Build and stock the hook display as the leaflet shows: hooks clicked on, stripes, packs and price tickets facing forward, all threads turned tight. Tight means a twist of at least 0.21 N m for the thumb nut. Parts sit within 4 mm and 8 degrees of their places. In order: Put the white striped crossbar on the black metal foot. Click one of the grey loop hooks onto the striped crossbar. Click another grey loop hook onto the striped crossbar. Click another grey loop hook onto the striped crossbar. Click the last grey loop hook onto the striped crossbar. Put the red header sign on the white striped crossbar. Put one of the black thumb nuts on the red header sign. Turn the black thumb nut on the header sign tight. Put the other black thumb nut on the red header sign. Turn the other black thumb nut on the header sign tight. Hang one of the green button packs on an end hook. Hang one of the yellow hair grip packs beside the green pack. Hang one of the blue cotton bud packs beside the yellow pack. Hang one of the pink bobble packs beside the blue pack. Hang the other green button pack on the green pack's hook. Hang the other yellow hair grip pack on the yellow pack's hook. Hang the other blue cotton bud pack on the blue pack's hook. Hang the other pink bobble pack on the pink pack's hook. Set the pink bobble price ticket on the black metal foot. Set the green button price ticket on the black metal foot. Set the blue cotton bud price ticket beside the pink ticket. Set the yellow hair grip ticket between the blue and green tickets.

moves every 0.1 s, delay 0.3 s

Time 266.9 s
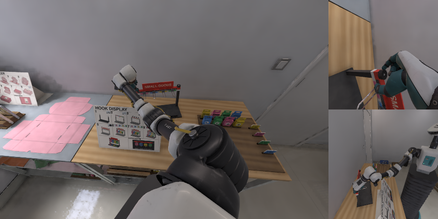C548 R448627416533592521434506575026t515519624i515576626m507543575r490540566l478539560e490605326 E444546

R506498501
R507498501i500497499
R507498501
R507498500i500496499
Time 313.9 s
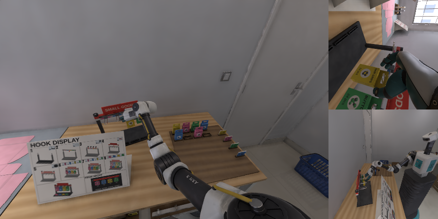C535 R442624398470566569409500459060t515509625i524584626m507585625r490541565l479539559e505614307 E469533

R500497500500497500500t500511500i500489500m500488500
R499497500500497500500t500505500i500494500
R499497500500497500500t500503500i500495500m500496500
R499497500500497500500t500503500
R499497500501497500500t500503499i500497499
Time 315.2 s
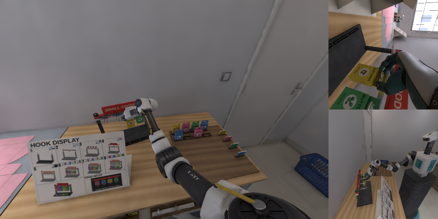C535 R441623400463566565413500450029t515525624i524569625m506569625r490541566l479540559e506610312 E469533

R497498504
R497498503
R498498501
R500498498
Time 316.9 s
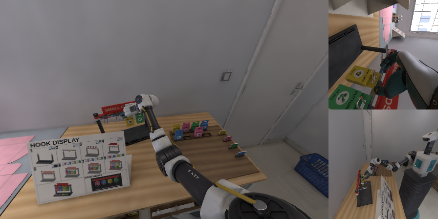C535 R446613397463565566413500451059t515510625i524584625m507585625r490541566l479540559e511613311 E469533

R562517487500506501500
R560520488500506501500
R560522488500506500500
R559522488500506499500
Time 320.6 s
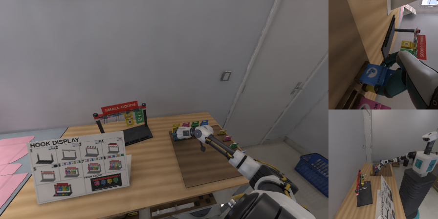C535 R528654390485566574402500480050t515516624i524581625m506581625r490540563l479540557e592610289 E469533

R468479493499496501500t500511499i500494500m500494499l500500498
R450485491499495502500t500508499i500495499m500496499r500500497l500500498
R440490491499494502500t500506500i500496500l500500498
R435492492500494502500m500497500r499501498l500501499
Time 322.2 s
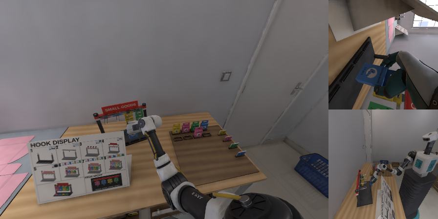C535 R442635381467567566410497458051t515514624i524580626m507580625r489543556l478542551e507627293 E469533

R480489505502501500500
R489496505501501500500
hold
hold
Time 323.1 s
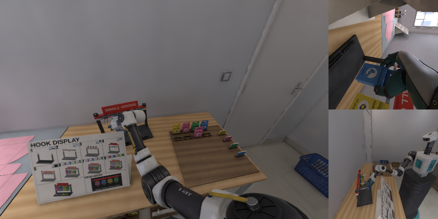C535 R427629384469565569409500459051t515514624i524580626m507580625r489543556l478542551e494619294 E469533

R492499518
R492500515
R494500512
R497500506
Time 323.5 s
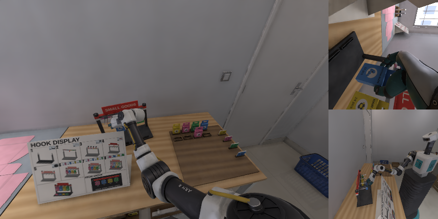C535 R425629390470566569409501459051t515514624i524580626m507580625r489543556l478542551e493614300 E469533

R499498501
R499499498500500501500
hold
hold
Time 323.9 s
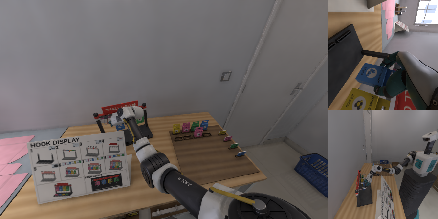C535 R423630394470566569409500459051t515514624i524580626m507580625r489543556l478542551e493610303 E469533

Rt501508499i500496499m500497499
R500499498t500503500i500499500m500499500
R500500498t500499500i500501500m500501500
Rt500497500i500503500m500503500
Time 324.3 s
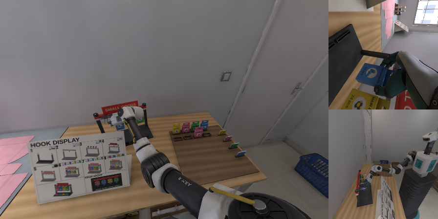C535 R423630394469565569409500459051t515514624i524580626m507580625r489543556l478542551e493610303 E469533

R500497498t500496500i500504500m500504500
R500495498
R501493495r500499502l500499502
R503490491r501497504l500499503
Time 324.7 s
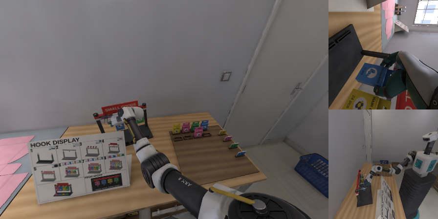C535 R423630394469565569409500459056t515512624i524582625m507583625r489543556l478542551e493610303 E469533

R504486490r500498506l501497504
R504482491r500499503l501499505
R503487494r500500502
Rr500500502l500500503
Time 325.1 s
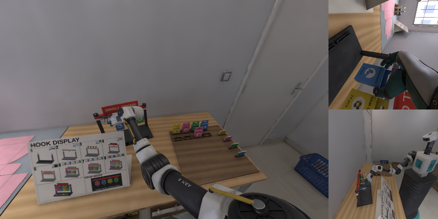C535 R424628392469565569409500459061t515509624i524585625m507585626r490541559l478540553e493612301 E469533

hold
Rr500500502l500500502
Rr500500502l501500502
Rr500500502
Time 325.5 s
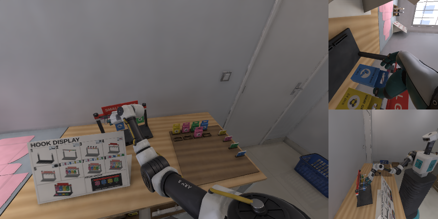C535 R425624391469565569409500459061t515509624i524585625m507585626r490540563l478539558e493613301 E469533

Rt500512500i500488500m500488500r500500502
R499497500500499500500
R499497500500498499500t500511500i500488500m500488500
R500497500500497499500t500503500
R500498500500497500500t500503500i500496500m500496500
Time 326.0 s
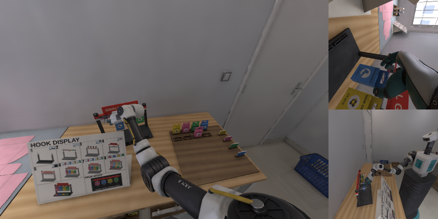C535 R425624391469565569409500459051t515514625i524579626m507580626r490540565l479539560e493612301 E469533

R499497500500497500500t500503500
R499497500500497500500t500502499m500498499
R499497500500497500500t501511498i499494499m499494498r500500498l500500498
R499498500t500501500i500499500m500499500r500500501l500500499
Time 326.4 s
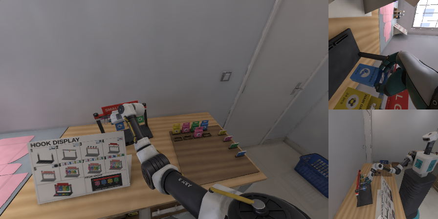C535 R425624391467566568410500456034t515521625i524571626m507571626r490540566l479539560e494611303 E469533

R499497500500498500500m500501501r500500501l500500501
R499497501500498500500i500503500m500503501r500500501l500500501
R498498504
R497499506
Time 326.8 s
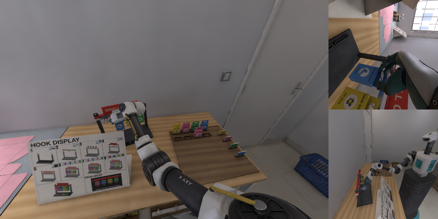C535 R424623392464566566412500452025t515527624i524567625m506567625r490540565l479539559e494609305 E469533

R496499505
R496498504
R497498504
R498499503
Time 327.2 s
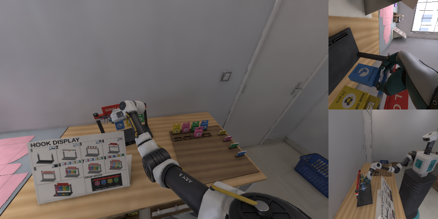C535 R424623394463566566413500451030t515524624i524569625m506569625r490540566l478539560e494606307 E469533

R498498501
R500497498
R502495494
R503496492
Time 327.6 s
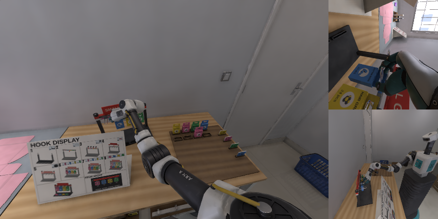C535 R422623396463566566413500451030t515524624i524569625m506569625r490540566l478539560e493604309 E469533

hold
hold
hold
hold
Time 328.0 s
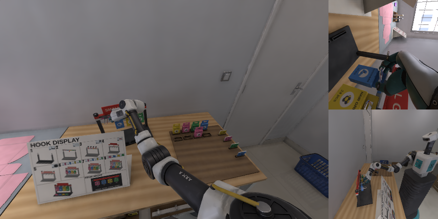C535 R423622395463566566413500451030t515524624i524569625m506569625r490540566l478539560e494606307 E469533

R503487493t500488500i500512500m500512500
R509475489t500484500i500516500m500516500
R524467492497500499500
R540468499494501499500
R555477505493502498500
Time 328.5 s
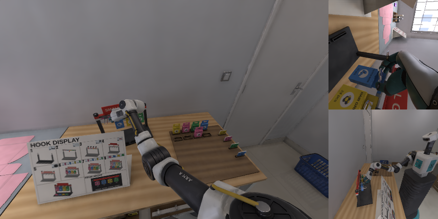C535 R424619393463566566413500451041t515519625i524575625m506575625r490540566l478539560e494607306 E469533

R565489507492502497500
R568499507491503497500
R568506506491503497500
R568510505492503497500
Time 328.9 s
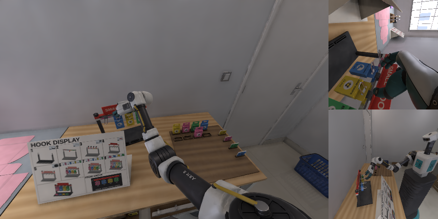C535 R443609393466571561412498453062t515508624i524585625m506585625r490540566l478539560e507609313 E469533

R566511505493503496500
R566513505493503496500
R566514504493504496500
R566514503493504496500
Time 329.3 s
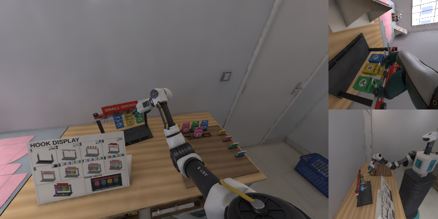C535 R471613396472580554410497457062t515508624i524585625m506585625r490540566l478539560e529611317 E469533

R565513503493504497500
R565514502493504497500
R566515501493504497500
R566514500493504497500
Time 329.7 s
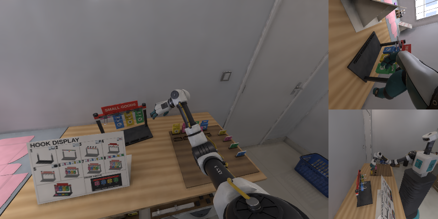C535 R499619397479586546407498462062t515508624i524585625m506585625r490540566l478539560e553609317 E469533

R566514499494505496500
R566516498494506496500
R563517497495506497500
R560517495496505498500
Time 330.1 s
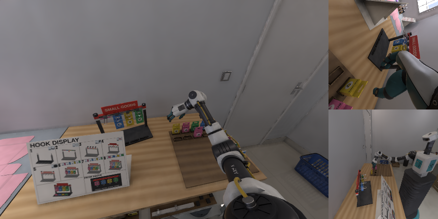C535 R528626398485591538405498468062t515508624i524585625m506585625r490540566l478539560e571602314 E469533

R558518494496505498500
R549518494497505498500
R537518495498504499500
R519518498499502499500
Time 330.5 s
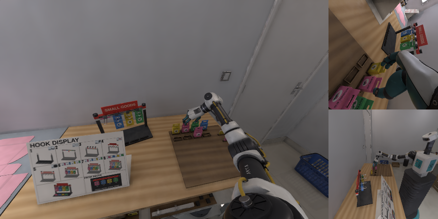C535 R555634397491594533403499476062t515508624i524585625m506585625r490540566l478539560e582596311 E469533

R505517501
R497510501
hold
hold
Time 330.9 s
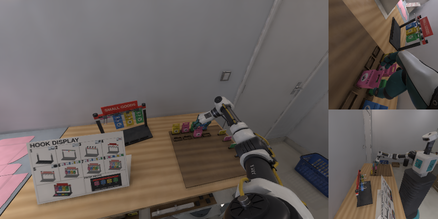C535 R568643396494595531402500481062t515508624i524585625m506585625r490540566l478539560e582596311 E469533

hold
hold
hold
R498507500500501500500
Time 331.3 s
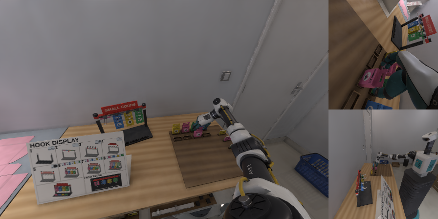C535 R568645396494595530402500481062t515508624i524585625m506585625r490540566l478539560e581596311 E469533

R497515502500502500500
R497516503
R499511502
R499505499
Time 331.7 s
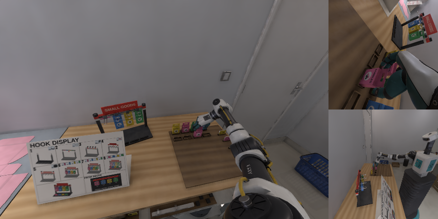C535 R567649397494595530402500482062t515508624i524585625m506585625r490540566l478539560e579598312 E469533

R499500498
hold
hold
hold
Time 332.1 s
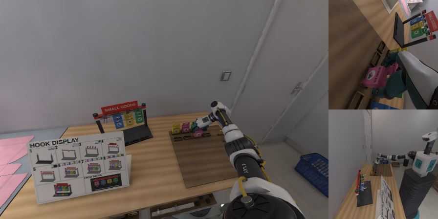C535 R567652398495595530402500483062t515508624i524585625m506585625r490540566l478539560e576598314 E469533

hold
R499497497
R499497496
hold
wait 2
